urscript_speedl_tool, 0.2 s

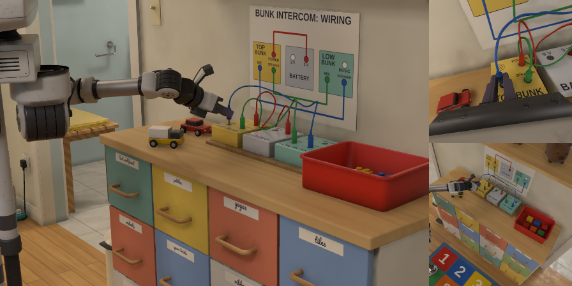R 25 456 2008, 69 48 53, 61 0 -79, 13. Camera 548, -1 26 96, 100 2 0

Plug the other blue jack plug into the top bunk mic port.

speedl(in_tool([-0.063, -0.001, 0.035, 0.00, 0.00, 0.00]), a=5)
rq_move(255)
